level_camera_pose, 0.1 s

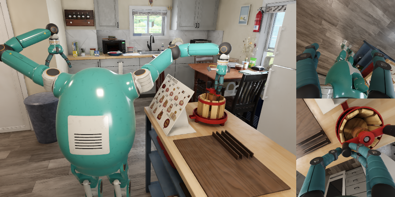R 428 357 1098, 0 100 2, 16 -2 99, 16, tips 0 -17 145, 12 16 147, -12 17 146. L -591 266 1255, 0 100 0, 76 0 65, 126, tips 0 75 145, 12 -74 147, -12 -74 147. Base. Camera 605, 0 36 93, 100 -1 0
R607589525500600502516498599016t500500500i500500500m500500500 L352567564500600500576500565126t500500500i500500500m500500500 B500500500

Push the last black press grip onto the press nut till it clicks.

R607589525500600502516498599021t500498500i500503500m500503500
